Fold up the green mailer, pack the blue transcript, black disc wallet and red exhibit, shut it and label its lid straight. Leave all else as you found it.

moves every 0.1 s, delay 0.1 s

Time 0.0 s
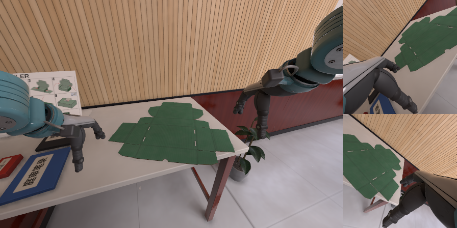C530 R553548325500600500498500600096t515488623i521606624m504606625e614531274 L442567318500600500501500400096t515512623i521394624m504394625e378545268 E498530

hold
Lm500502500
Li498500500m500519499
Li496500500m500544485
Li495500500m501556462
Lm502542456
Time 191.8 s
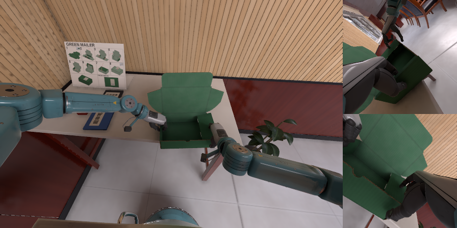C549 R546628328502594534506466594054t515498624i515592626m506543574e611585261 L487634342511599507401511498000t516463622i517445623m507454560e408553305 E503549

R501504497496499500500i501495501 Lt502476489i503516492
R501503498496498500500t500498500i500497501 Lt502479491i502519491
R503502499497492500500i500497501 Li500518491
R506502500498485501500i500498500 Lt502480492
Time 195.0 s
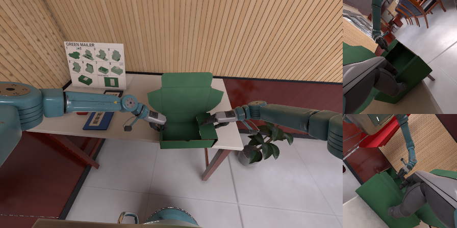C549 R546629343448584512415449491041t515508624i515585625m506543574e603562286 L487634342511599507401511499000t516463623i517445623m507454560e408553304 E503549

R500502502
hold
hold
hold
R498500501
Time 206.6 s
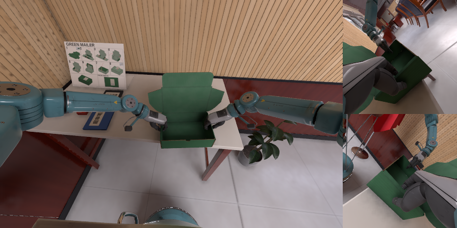C549 R548633344487599511401487496003t516534623i516557623m506547561e605556287 L487634342511599508401511498000t515462623i516445624m507454561e409553305 E503549

Rt501515495i502489495m500498501
Rt501514496i501490496
Rt500512496i501491497
Ri501492497
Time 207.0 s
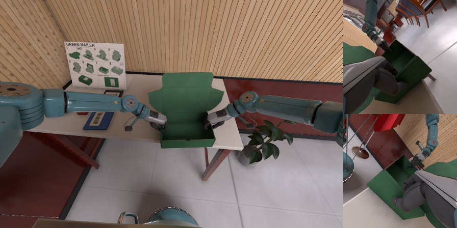C548 R548633344488599511401488496004t516533623i517557623m506546561e604556287 L487634343511599508401511498000t515462623i516444624m507454561e409553305 E503549

Rt500511497i501493498
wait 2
R504511500499500503500t501513496i501491497
R505508500499500506500t501514496
R505506500499500508500
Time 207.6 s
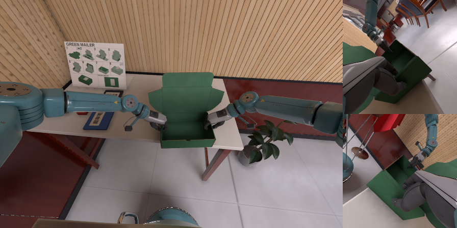C549 R548633344485598510401486496005t516532623i516558623m506546561e605556287 L488634342511599508401511498000t515462623i516445624m507454561e409553305 E503549

R505506501499499510500
R505507501499499513500
R505508501499499514500
R504510500499500507500i502490496
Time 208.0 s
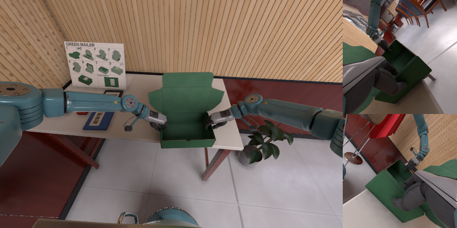C549 R548633343471595509404471495005t516532623i516558624m506547562e605561285 L487634342511599508401511498000t515462623i516445624m507454561e409553305 E503549

R502511500499501498500
R501512500500501493500
R501513500499501492500
R501513500499501492500
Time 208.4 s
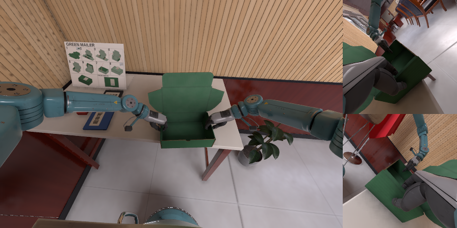C549 R548633344475596510403475495004t516533623i517558623m506546561e605560285 L487634342511599508401511498000t515462623i516445624m507454561e409553305 E503549

R500513500499501492500
R500513500499501491500
R500514500499501491500
R499514499499501492500
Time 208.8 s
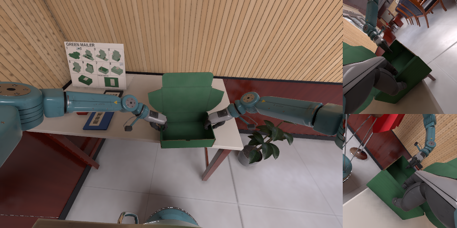C549 R548633344486598511401486497003t516534623i517557623m506545559e605557287 L487634342511599508401511498000t515462623i516445624m507454561e409553305 E503549

R499513499499500492500
R500513499499500495500
hold
hold
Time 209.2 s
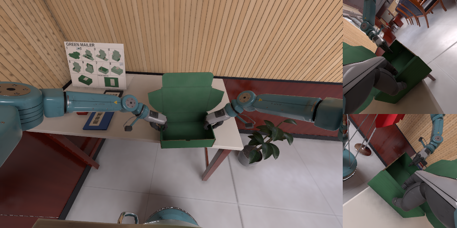C549 R548634344495599511400495498002t516534623i517556623m506545559e604553288 L487634342511599508401511498000t515462623i516445624m507454561e409553305 E503549

R501511499t501516494i502489496m500500504
R500510499t503528487i504477489m500500505
R500509499t504533483i505473485m500500504
R500508499t504535482i505471483
R501507500498499506500t504535482
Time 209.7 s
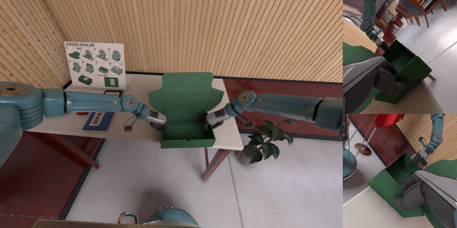C549 R548634344495599511400495498000t516535623i517554622m506545559e604553288 L487634342511599508401511498000t515462623i516445624m507454561e409553305 E503549

R503506500498498513500
R504507500499498516500
R505507500499499516500t504536481
R505509500498499516500
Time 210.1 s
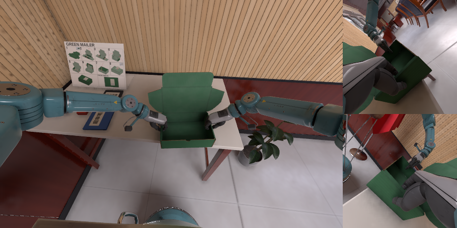C549 R548633343481598510402481495001t516534623i517553623m506547562e605558286 L487634342511599508401511498000t515462623i516445624m507454561e409553305 E503549

R504510500498498515500
R502511500499499507500
R500512500499501497500
R500513500499501493500
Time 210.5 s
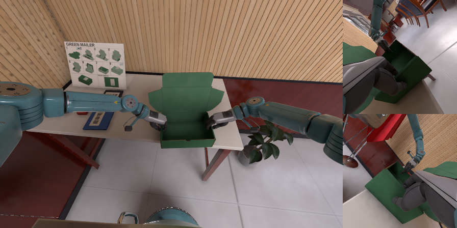C549 R548633344465593510407465493001t516535623i517554623m506548564e604565284 L487634342511599508401511498000t515462623i516445624m507454561e409553305 E503549

R499514500499501492500
R499514499499501491500
R499514499498501491500
R499515499498501491500
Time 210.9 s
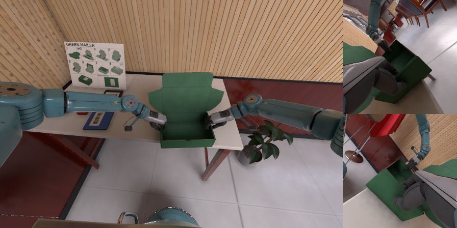C548 R548633344477597511403477495000t517535623i517553623m506547562e605560285 L487634343511599508401511498000t515462623i516445624m507454561e409553305 E503549

R499515499499501491500
R498515499499501491500
R498515499499501492500
R499515499499500495500
